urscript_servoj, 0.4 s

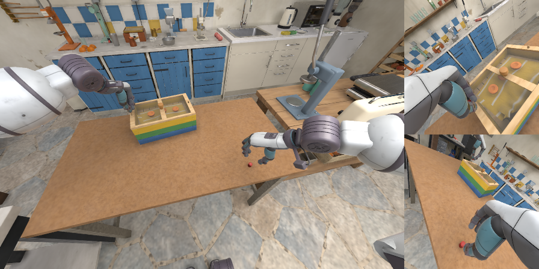R joints 94 93 -92 141 58 -39 22, 455 -298 92, 0 0 -100, 80 60 0, 42, tips 22 26 153, 30 89 154, 6 89 154. L joints 102 54 -77 104 58 -65 44, 796 220 179, -1 0 -100, -98 18 1, 2, tips 21 -45 153, 29 -63 153, 5 -73 155. Torso joints 449. Base. Head -12 50. Camera 207 -16 600, 63 -13 -77, -21 -98 0
servoj([1.6359, 1.6147, -1.5974, 2.4625, 1.0037, -0.6829, 0.3876]) # right
rq_move(165) # right
set_thumb([0.022, 0.026, 0.153]) # right
set_index([0.030, 0.089, 0.154]) # right
set_middle([0.006, 0.089, 0.154]) # right
servoj([1.7812, 0.9340, -1.3480, 1.8223, 1.0049, -1.1422, 0.7694]) # left
rq_move(250) # left
set_thumb([0.021, -0.045, 0.153]) # left
set_index([0.029, -0.063, 0.153]) # left
set_middle([0.005, -0.073, 0.155]) # left
set_torso([0.449])
set_base([0.000, 0.000, 0.0000])
set_head([-0.2086, 0.8734])

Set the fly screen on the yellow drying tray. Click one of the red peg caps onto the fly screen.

set_thumb([0.021, 0.026, 0.153]) # right
set_middle([0.006, 0.090, 0.154]) # right
servoj([1.7684, 0.9337, -1.3500, 1.8209, 0.9921, -1.1317, 0.7738]) # left
rq_move(255) # left
set_thumb([0.017, -0.059, 0.148]) # left
set_index([0.029, -0.062, 0.153]) # left
set_middle([0.006, -0.059, 0.149]) # left
